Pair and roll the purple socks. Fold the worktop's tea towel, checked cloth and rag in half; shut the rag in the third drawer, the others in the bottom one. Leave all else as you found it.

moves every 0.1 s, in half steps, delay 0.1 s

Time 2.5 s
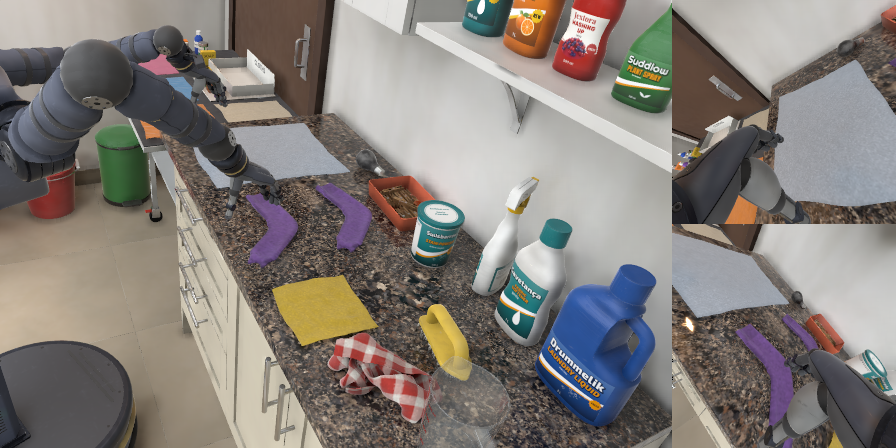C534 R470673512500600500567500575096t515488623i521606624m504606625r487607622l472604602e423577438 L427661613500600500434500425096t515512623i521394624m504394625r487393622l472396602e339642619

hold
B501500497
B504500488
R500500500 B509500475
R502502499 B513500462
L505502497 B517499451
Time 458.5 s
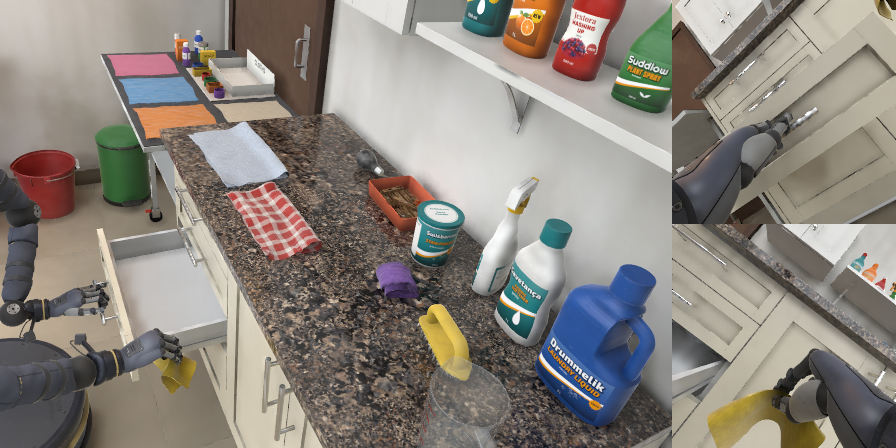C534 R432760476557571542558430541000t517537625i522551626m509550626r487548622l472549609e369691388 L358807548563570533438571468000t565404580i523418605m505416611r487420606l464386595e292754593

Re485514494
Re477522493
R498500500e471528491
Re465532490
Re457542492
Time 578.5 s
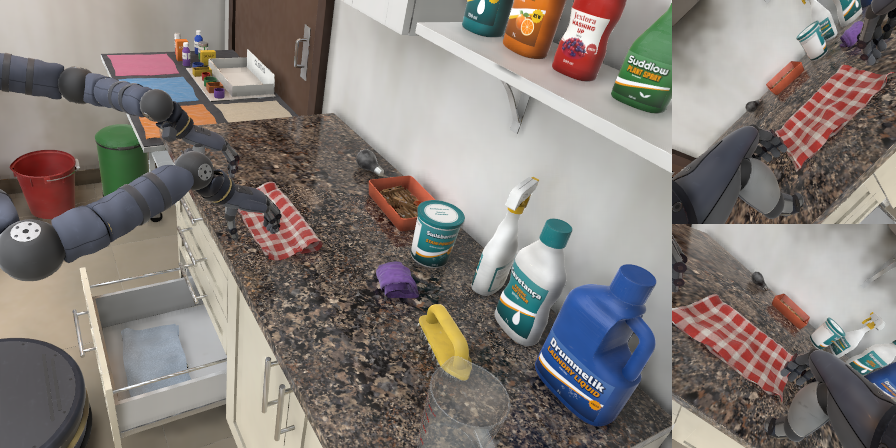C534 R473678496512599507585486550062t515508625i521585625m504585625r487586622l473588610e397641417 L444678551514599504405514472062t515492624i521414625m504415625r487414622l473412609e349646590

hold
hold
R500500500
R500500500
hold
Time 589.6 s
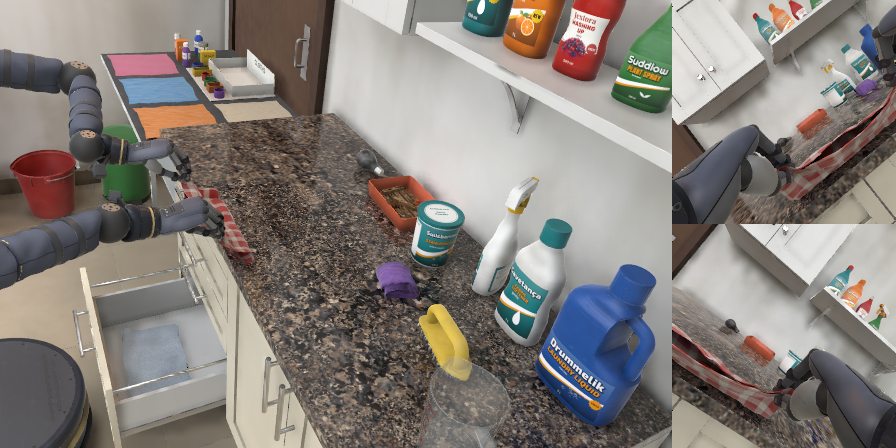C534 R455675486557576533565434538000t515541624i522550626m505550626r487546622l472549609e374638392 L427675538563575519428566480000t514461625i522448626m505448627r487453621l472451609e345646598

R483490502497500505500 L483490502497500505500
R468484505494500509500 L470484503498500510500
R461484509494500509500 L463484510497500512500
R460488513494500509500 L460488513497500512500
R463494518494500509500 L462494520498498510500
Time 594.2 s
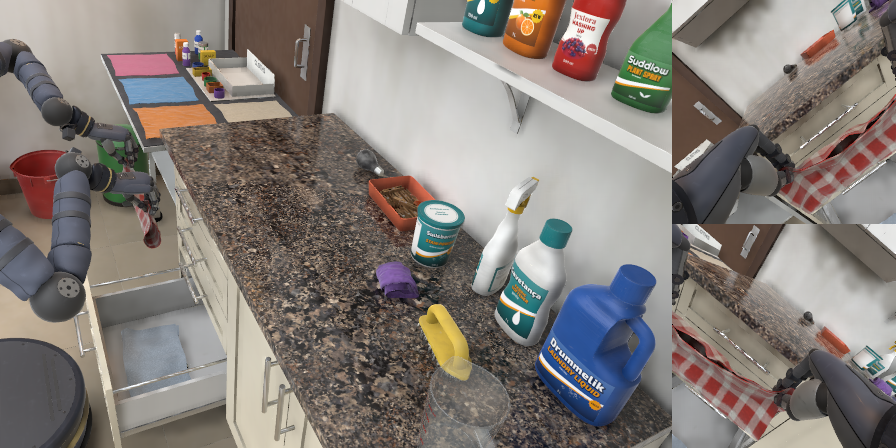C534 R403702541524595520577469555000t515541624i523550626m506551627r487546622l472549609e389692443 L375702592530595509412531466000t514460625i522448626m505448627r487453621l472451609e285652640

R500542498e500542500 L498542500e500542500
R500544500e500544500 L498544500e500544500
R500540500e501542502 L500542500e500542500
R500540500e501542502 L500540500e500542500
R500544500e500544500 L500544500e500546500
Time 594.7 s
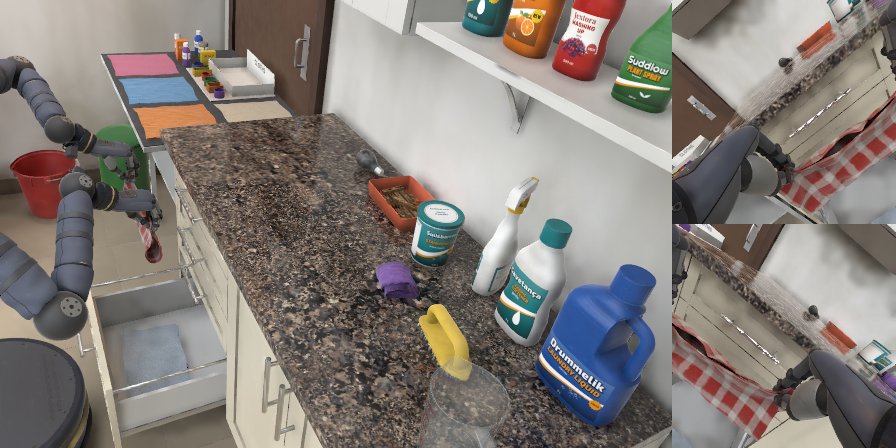C534 R403715540524595520577469555000t515541624i523550626m506551627r487546622l472549609e389706442 L375715592530595509412531466000t514460625i522448626m505448627r487453621l472451609e285666640

R500544500e500544500 L500544500e500544500
R500544500e500544500 L500544500e500544500
R500544500e500544500 L500544500e500544500
R500542500e500544500 L500542500e500544500
R500540500e500542500 L500540500e500542500
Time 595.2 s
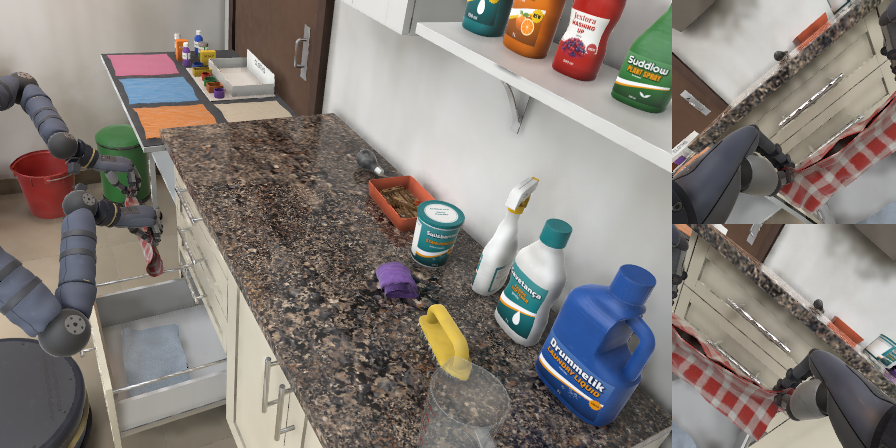C534 R403726540524595520577469555000t515541624i523550626m506551627r487546622l472549609e389715442 L375726592530595509411531466000t514460625i522448626m505448627r487453621l472451609e285676640

R498538500e500540500 L500538500e500540500
R498540500e500540500 L500538500e500538500
R500544500e500542500 L500542500e500540500
R500542500e500542500 L500544500e500542500
R500540500e500540500 L500540500e500542500
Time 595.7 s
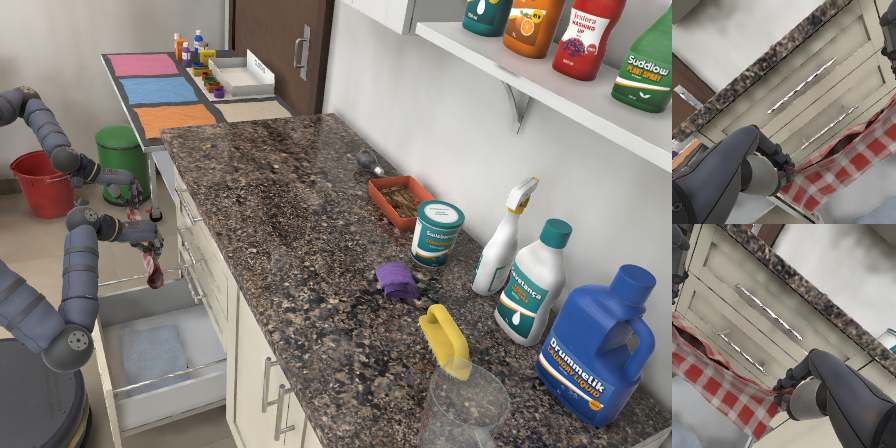C534 R403737540524595520577469555000t515541624i523550626m506551627r487546622l472549609e389726442 L375737592530595509412531466000t514460625i522448626m505448627r487453621l472451609e285687640

R500538500e500540500 L499538498e500540500
R500538500e502540500 L499538498e500540500
R500540500e500542500 L500542500e500540500
R500540500e500540500 L500540500e500540500
R500542500e500540498 L500540500e500540500
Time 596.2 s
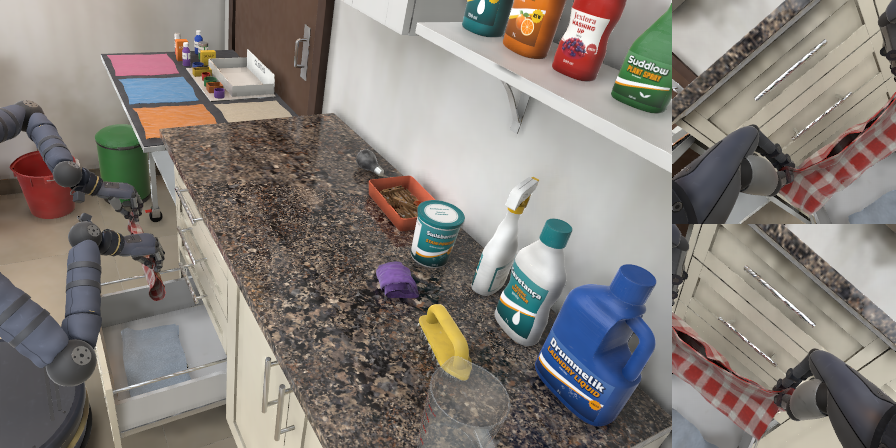C534 R403748540524595520577469555000t515541624i523550626m506551627r487546622l472549609e389737443 L375748592530595509411531466000t514460625i522448626m505448627r487453621l472451609e285698640

R500538498e502540500 L500538500e500540500
R500542498e500544500 L500542500e500542500
R500542500e500544500 L500542500e500542500
R500544500e500542500 L500544500e500542500
R500542500e500542500 L500542500e500542500
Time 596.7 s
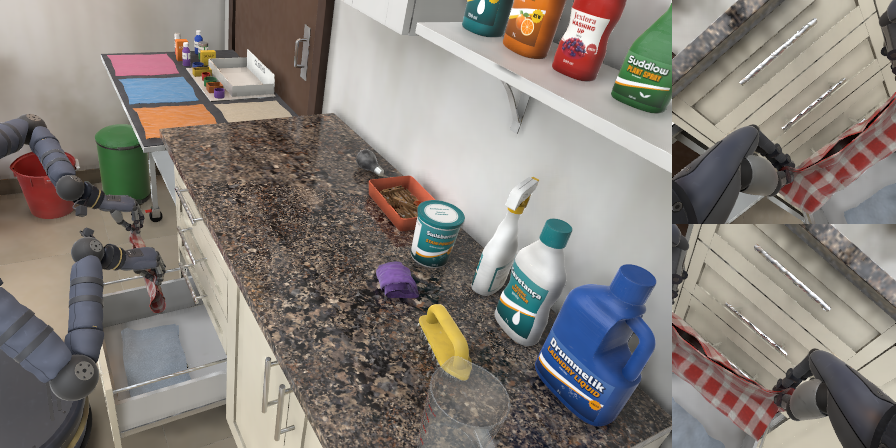C534 R403759540524595520577469555000t515541624i523550626m506551627r487546622l472549609e389749442 L375759592530595509412531466000t514460625i522448626m505448627r487453621l472451609e285709640

R500540500e500542500 L500542500e498542500
R500540500e500540500 L500540500e498542500
R500540500e500540500 L500540500e500540500
R500540500e502540500 L500538500e500538500
R500538500e501540502 L500536500e500538500
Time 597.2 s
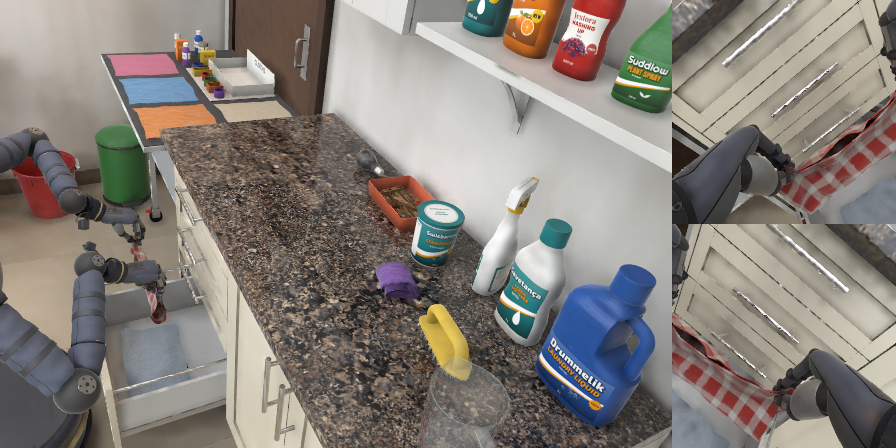C534 R403770540524595520577469555000t515541624i523550626m506551627r487546622l472549609e389760442 L375770592530595509411531466000t514460625i522448626m505448627r487453621l472451609e285720640

R498532500e503538503 L500534500e500538502
R498526500e505534505 L500528500e500532502
R500518500e503524503 L498518500e500522502
R502512500e500514500 L498512500e498512500
Le500504500
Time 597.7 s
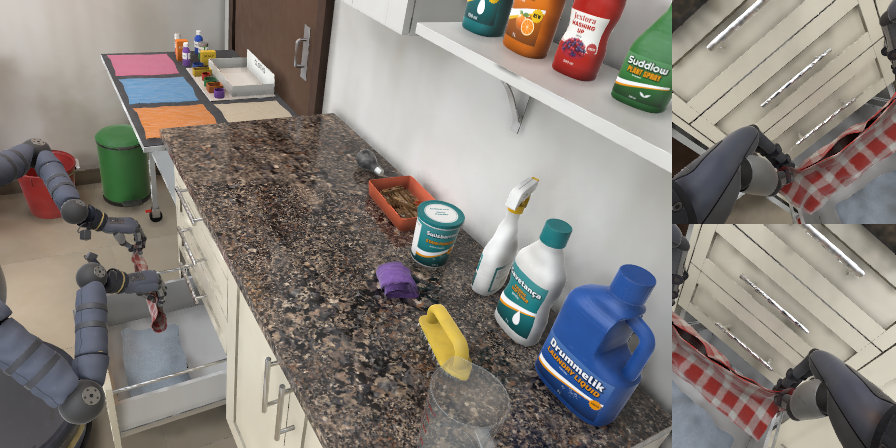C534 R403778540524595520577469555000t515541624i523550626m506551627r487546622l472549609e389769443 L375778592530595509411531466000t514460625i522448626m505448627r487453621l472451609e285729640

hold
hold
hold
R496530499494500509500 L499530498496500509500
R497560497490500516500 L499560498492500519500
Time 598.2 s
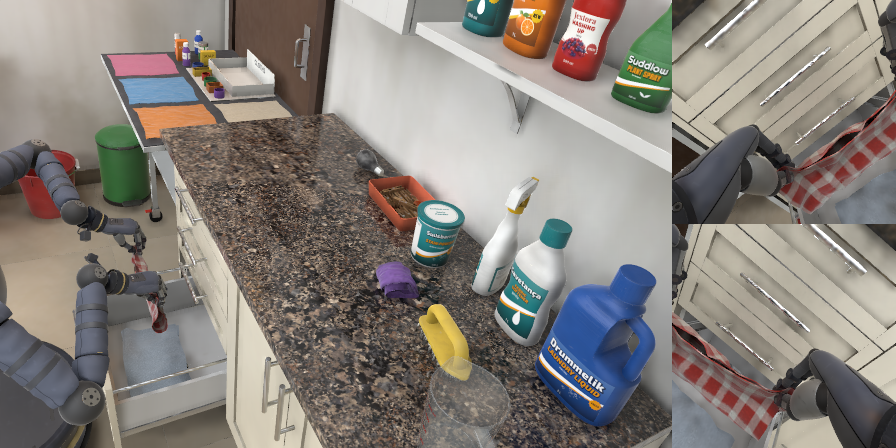C534 R403781540522596518578472556000t515541624i523550626m506551627r487546622l472549609e389770443 L375781592528596508411529465000t514460625i522448626m505448627r487453621l472451609e286730640

R497574497489500520500 L499572498491500522500
R497570497487500520500 L497570495491500521500
R494566499488500518500 L497566495491500521500
R494566499490500518500e494506501 L497564497491500521500e518512494
R497564497490500518500 L497562497492500519500e518512494
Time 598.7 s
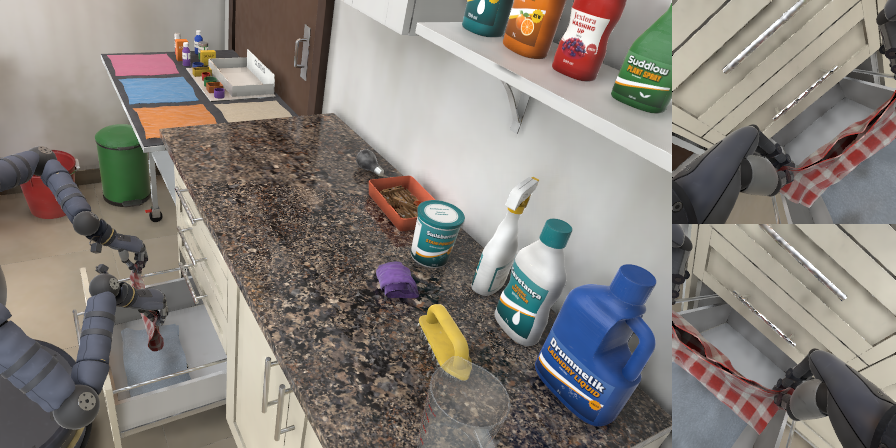C534 R401800539504600508581492558000t515541624i523551626m506551627r487546622l472549609e386773443 L373800590509600499407508464000t514460625i522448626m505448627r487453621l472451609e290735638

R497560497490500516500 L497560497492500517500e518512494
R496558499490500516500 L497558497492500517500
R496556499490500514500 L496556499492500517500
R497556497490500514500 L497556497494500517500
R497554497490500514500 L497554497494500517500
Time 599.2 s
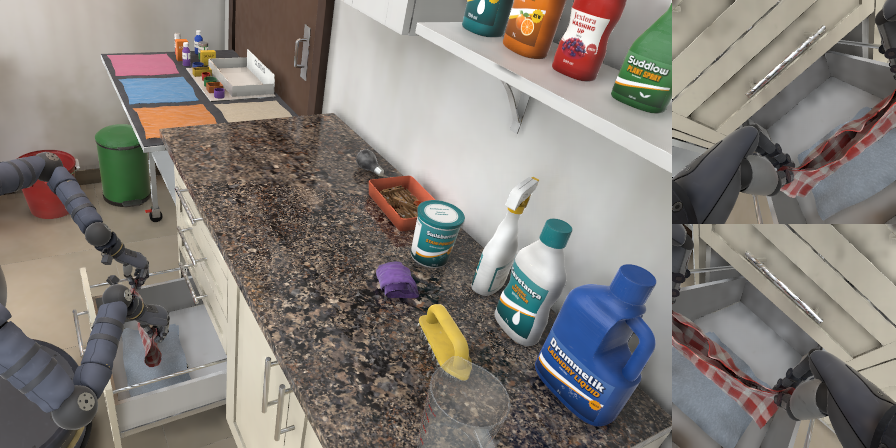C534 R399814539491600499581508558000t515541624i523551626m506551627r487546622l472549609e384775444 L372814590494600493407492464000t514460625i522448626m506448627r487453621l472451609e294738636

R496552499490500514500 L497552497494500515500
R494552499489500514500 L496552499494500515500e521512490
R494550499491500512500 L497548497495500513500e523510489
R496546499491500510500 L499544498495500513500
R500540498494500509500 L498542500495500511500
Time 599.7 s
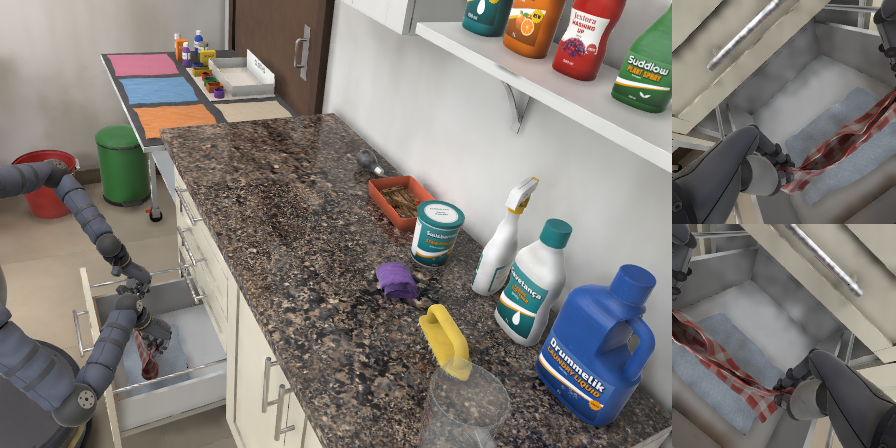C534 R398828538479597491579523556000t515542624i523551626m506551627r487546622l472549609e383778447 L371828589480597488409477465000t514460625i522448626m506448627r487453621l472451609e299742633

R500538500494500507500 L498540500496500509500
R502534500497500505500 L500534500497500505500
R502530500497500505500 L502528500499500504500
R504526501497500503500 L504526501499500504500
R503524503497500503500 L503524503499500504500
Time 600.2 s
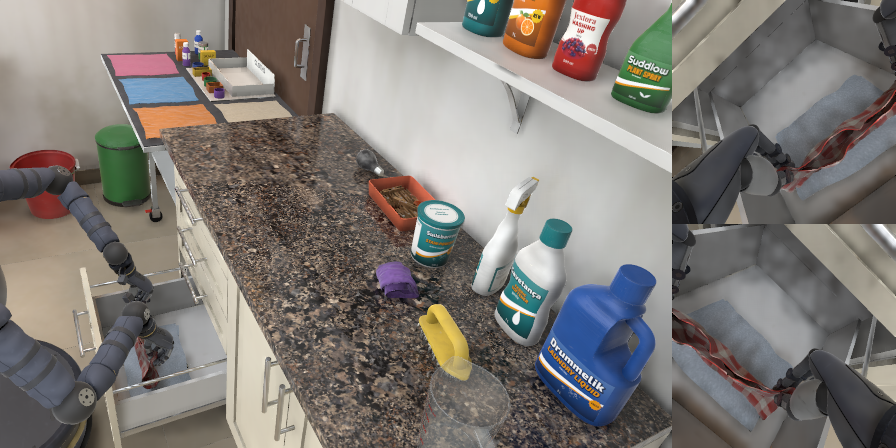C534 R398837538472595486578531555000t515542624i523551626m506551627r487546622l472549609e381779450 L370837589474595485411470465000t513460625i522448626m506448627r487453621l472451609e303746631

R503522503 L505524503499500504500
R506522501498500501500 L505524503499500504500
R508524502498500501500 L507524504
R509524506500500502500 L509524504500500502500
R511524507500500502500 L511522505500500502500
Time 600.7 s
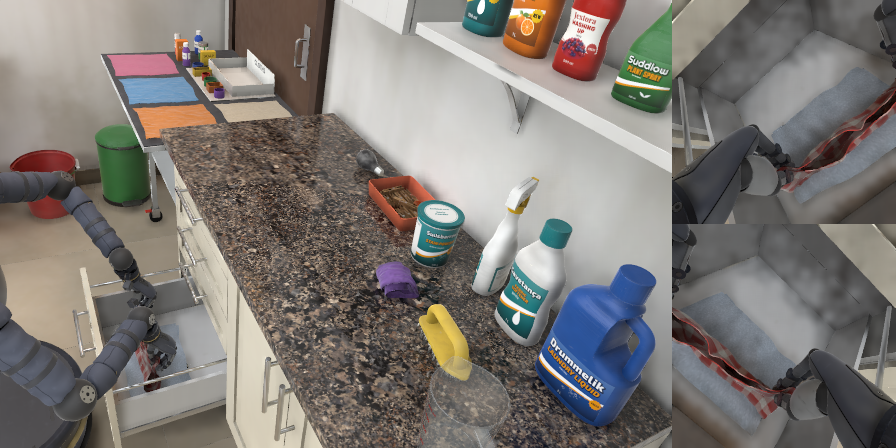C534 R399844539470594484577533555000t515542624i523551626m506551627r487546622l472549609e380781453 L372844590470594484412466466000t513460625i522448626m506447627r487453621l472451609e306750628

R515524508e506496518 L515522508500500502500e517504490
R519522508498500501500e508496520 L516524510498500501500
R518522510 L520522511
R520522511500500502500 L520522511500500502500
R524522512 L522522511
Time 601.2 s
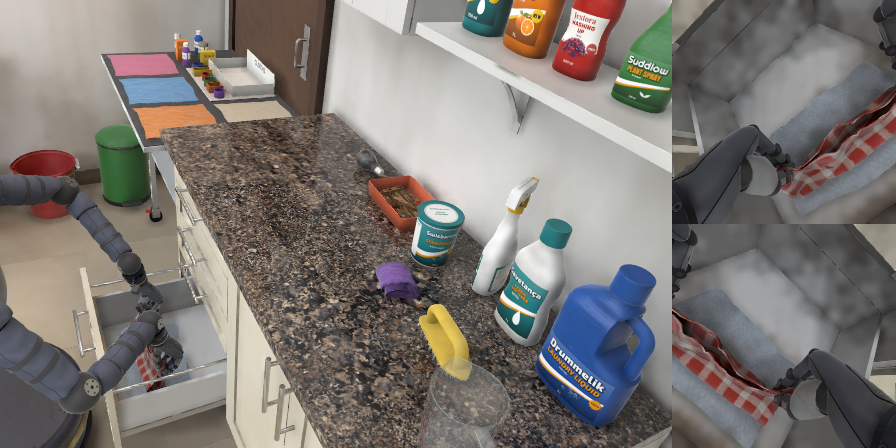C534 R404850541469593483576535554000t515542624i523551626m506551627r487546622l472549609e381780459 L377850592469593483413464466000t513460625i522448626m506447627r487453621l472451609e311752624

R525522514 L523522514
R523520514 L523520514
R515512508 L517512508500500500500
hold
hold
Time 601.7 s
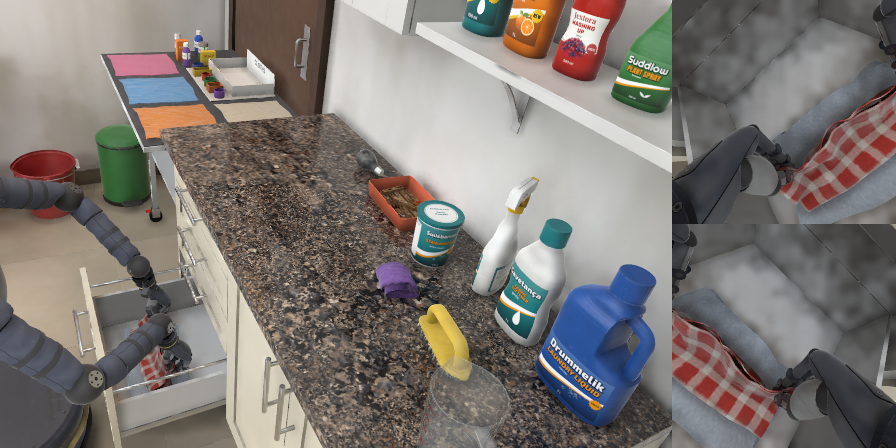C534 R409854543468593483576536554000t515542624i523551626m506551627r487546622l472549609e381780464 L381854594468593483413464466000t513460625i522448626m506447627r487453621l472451609e314754621

hold
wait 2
R507508504 L507508504
R515516508498500501500 L515516508
R518518510 L517520508
R516520510 L516520510500500502500
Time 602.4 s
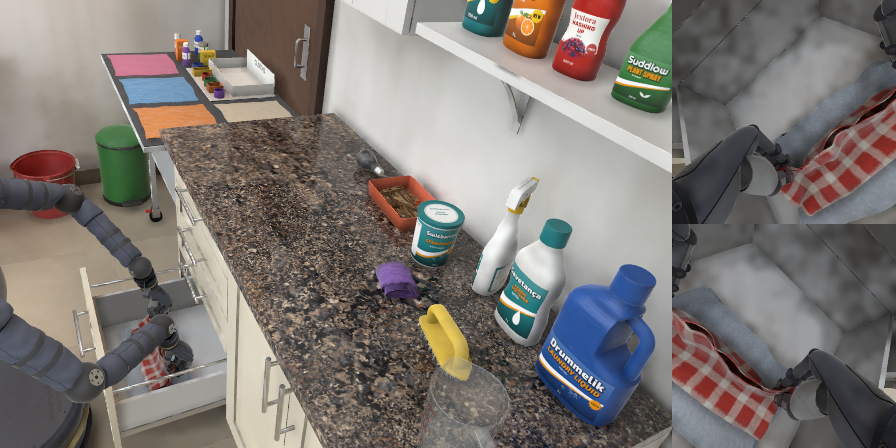C534 R411857544468593482576536554000t515542624i523551626m506551627r487546622l472549609e381780467 L383857595468593483413464466000t513460625i522448626m506447627r487453621l472451609e316756619

R516520510 L517520508
R516520510500500502500 L516520510
R516520510 L516520510500500502500
R517522508 L516520510
R517522508498500501500 L517522508500500502500
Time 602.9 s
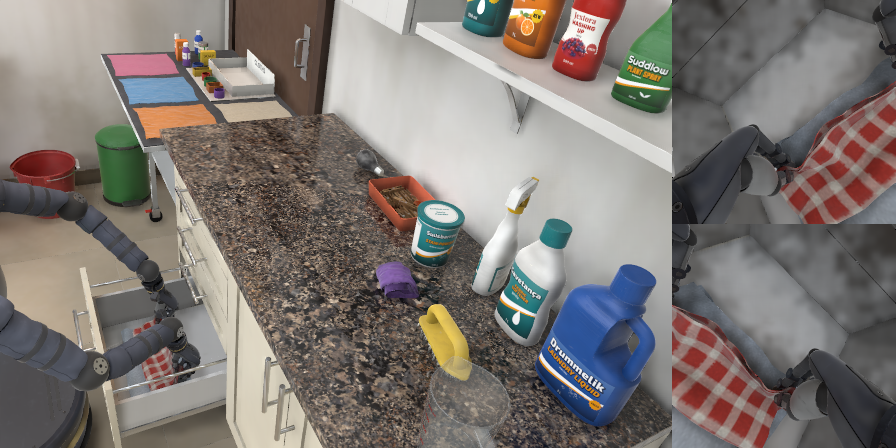C534 R415862547467593482575538554000t515542624i523551626m506551627r487546622l472549609e381779475 L388862598466592482414462466000t513460625i522448626m506447627r487453621l472451609e320760612

R517520508 L517522508500500502500
R514522510497500503500 L517522508499500504500
R513520507 L513520507499500504500
R509512506500500502500 L507514504
L503504503500500500500
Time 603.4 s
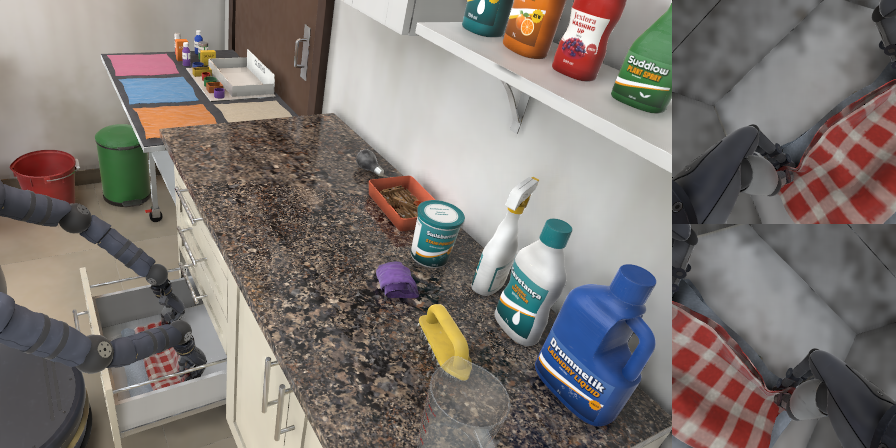C534 R419868549464591480574541553000t515542624i523551626m506551627r487546622l472549609e379776486 L391868600464591481415459467000t513460625i522448626m506447627r487453621l472451609e325764604

hold
hold
hold
hold
R500498500t504528486i496482492m499491494r500504501l499503501 L500498500t505469485i497519492m499511494r500497501l499497501
Rt501505496i498502499m498510499r499518502l497514503 Lt503493496i499496500m498492499r499484503l496487503
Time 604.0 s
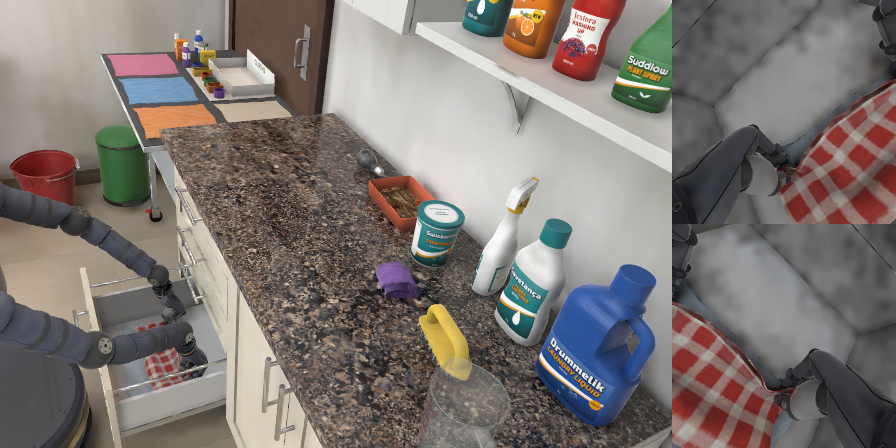C534 R419868549464591480574541553000t515542624i523551626m506551627r487547622l472549609e379776486 L392868600464591481415459467000t513460625i522448626m505447628r487453621l472451610e325764604

R500496500t500477501i499525501m498523499r498532501l498528502 L500496500t502521500i500474501m499479499r499467502l498469501
Rt500467501i500531500m499533500r500532500l501534499 Lt502530500i500468500m500470499r500466500l501467499
R500496498t501463501i499531499m500525499r501519498 L500496500t501535500i499471498m501475498r501477498l503475497
Rt500480500i499516498m500514499r502510498l503512498 Lt500519499r501489498l502488498
R502498500t500494500r501505499l501505499 L502496500m500495499l501495499
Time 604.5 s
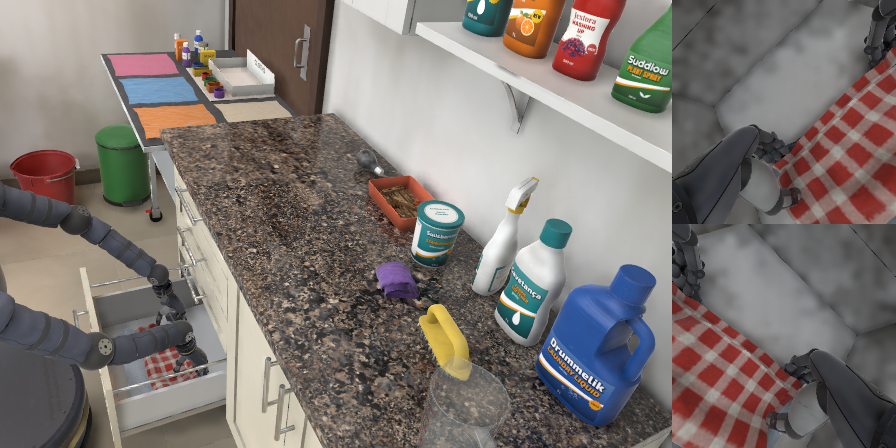C534 R419867549464591480574541553062t515508624i521585626m504584626r487582622l472586610e380776485 L392867600464591481415459467060t515491624i521416626m504416625r487416622l472414610e325764605

R503496503 L503496503
R505496503500500498500t500501500 L505496503t500499501
R504496501r500501500
R503498503 L504498501500500498500
R503498503 L506496501
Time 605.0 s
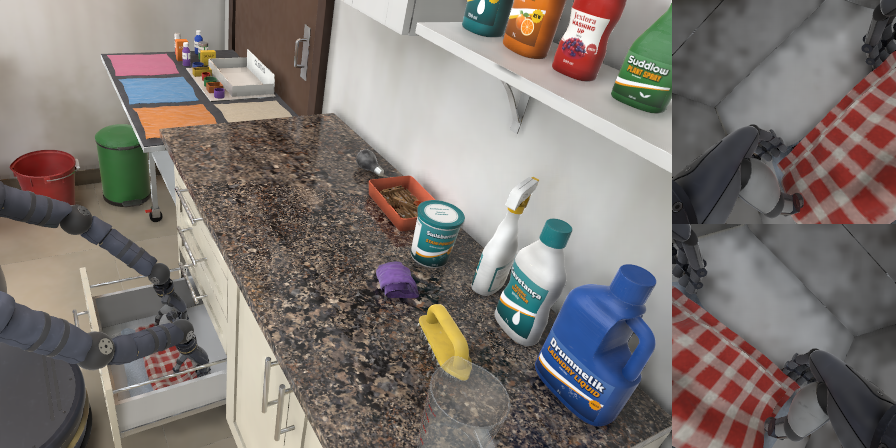C534 R420866550465592480575540553063t515508625i521586625m504585626r488585622l472588609e380775486 L393866601464591481415460467062t515492625i520414625m504415625r487414622l472412609e325764604

R505496503 L505496503
R504496501 L505496503
R503496503
R503498503 L506496501
R505498503 L506496501
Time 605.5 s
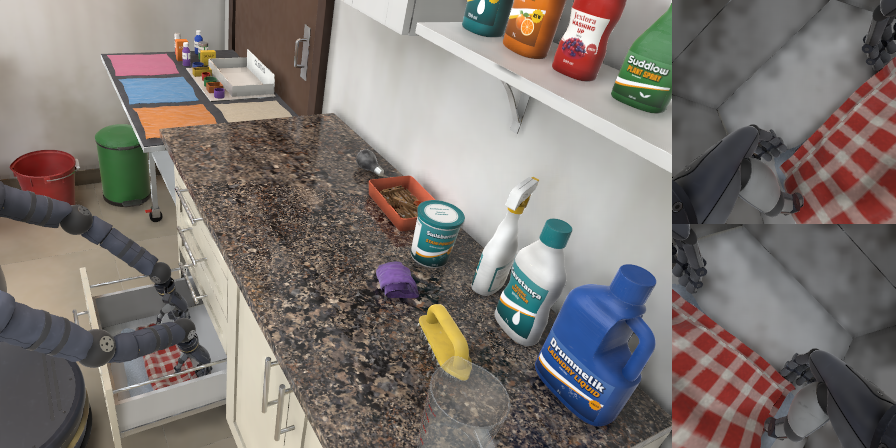C534 R421866550465592480575540553063t515508625i521586625m504585626r488586622l472588609e380775487 L394866601464592481415460467062t515491625i520414625m504415625r487414622l472412609e326764604

R505498503 L505496503
R505496503 L503498503
R504496501500500498500 L503498503
R504496501 L503498503
R504498501 L503496503500500498500
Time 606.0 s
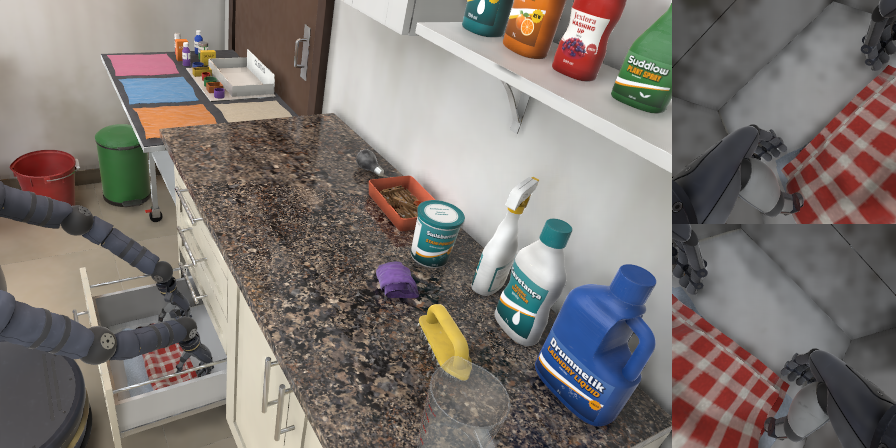C534 R422865551466592480575539553063t515508625i521586625m504585626r488586622l472588609e380774488 L395865602464592481415460467062t515491625i520414625m504415625r487414622l472412609e327763603

hold
hold
hold
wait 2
R486488499 L484488498e491480529
R470476495 L468476495
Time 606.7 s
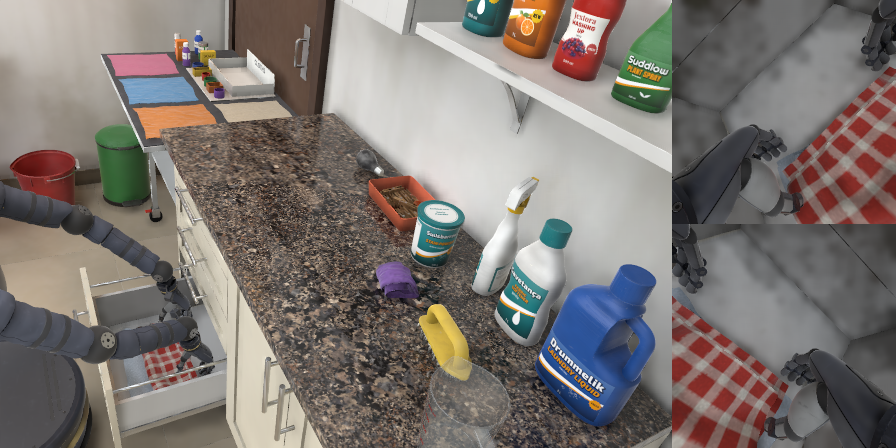C534 R423865551466592480575539553063t515508625i521586625m504585626r488586622l472588609e381774489 L396865602465592482414461467062t515491625i520414625m504415625r487414622l472412609e326763604

R465476490 L459478490
R464488485 L459488484500500502500
R465496484499500504500 L459496480499500504500
R465500482e501508467 L460498478497500503500
R473502485499500504500e502506476 L463502481497500503500
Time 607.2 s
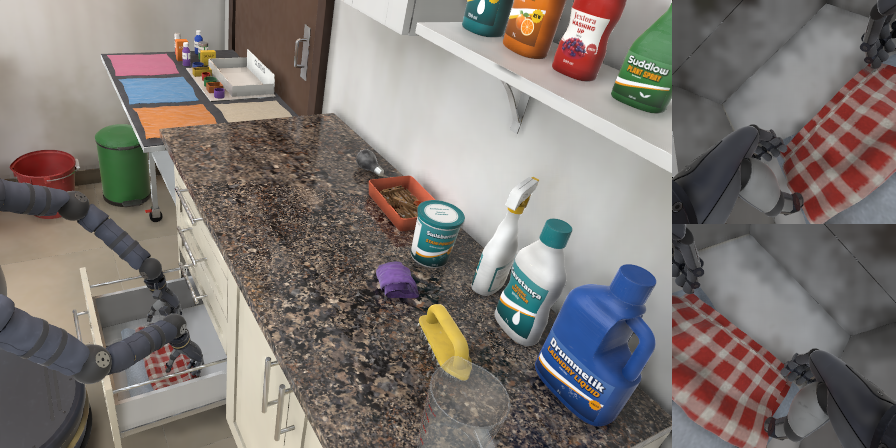C534 R413861548465591480575540553063t515508625i521586625m504585626r488586622l472588609e381779474 L385861598464591482415460467062t515491625i520414625m504415625r487414622l472412609e318757616

R478504489497500503500 L473506485499500506500
R487510493497500503500 L484512490
R493518496497500503500 L491518494
R494524499 L495524497498500501500
R496526499500500502500 L497528497
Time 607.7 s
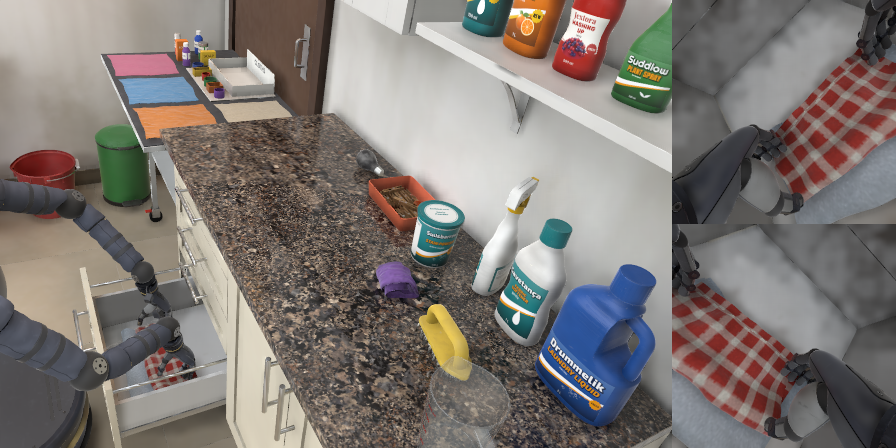C534 R409864546462590478574543552063t515508625i521586625m504585626r488586622l472588609e379780474 L379864595461590481416457467062t515491625i520414625m504415625r487414622l472412609e317759616

R499522498 L497522497500500502500
R500512500 L498514500
R504506501 L502508500
R507502504 L507504504
R511500507 L511500507500500498500
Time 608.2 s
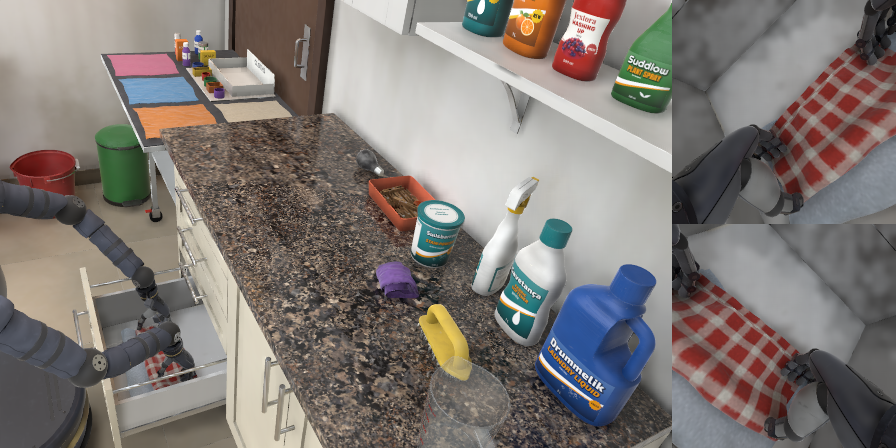C534 R409868545462590478573544552063t515508625i521586625m504585626r488586622l472588609e378780476 L379868595460590480416456467062t515491625i520414625m504415625r487414622l472412609e318762613

R515500508500500498500 L514500510
R518498510 L518500510500500498500
R520498511500500498500 L521500509
R513498507 L513500505500500498500
R503500503
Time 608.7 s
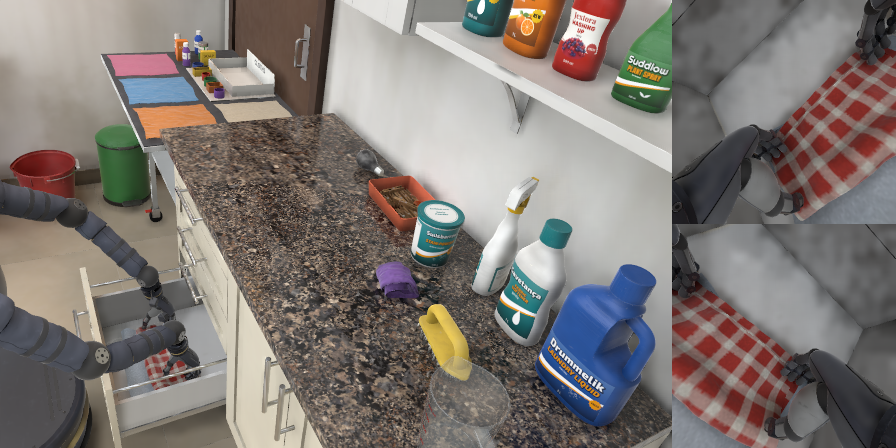C534 R413867548463590479574543552063t515508625i521586625m504585626r488586622l472588609e379778481 L383868597461590480416457467062t515491625i520414625m504415625r487414622l472412609e320763611

hold
hold
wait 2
R500500498
R500502498
hold
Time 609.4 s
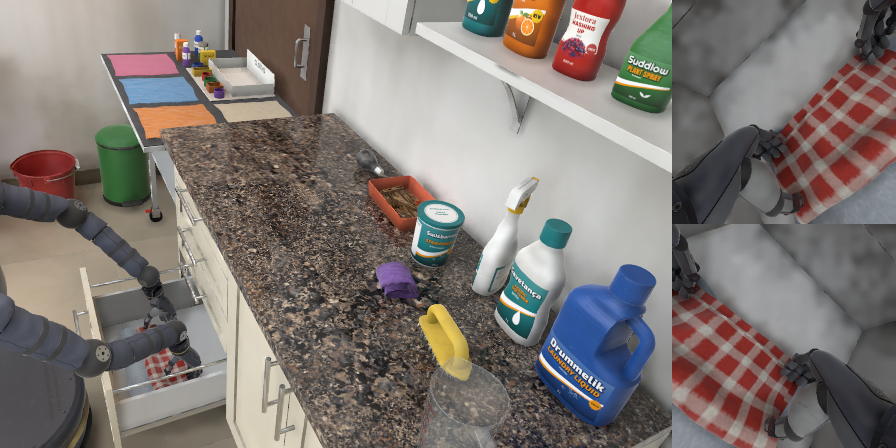C534 R413868548463590479574543552063t515508625i521586625m504585626r488586622l472588609e379778482 L383868598462590480416457467062t515491625i520414625m504415625r487414622l472412609e320763610

R500500500
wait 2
R500504500 L502502500
R502508500 L502506500
R503506503 L503506503
R507502506 L507502504
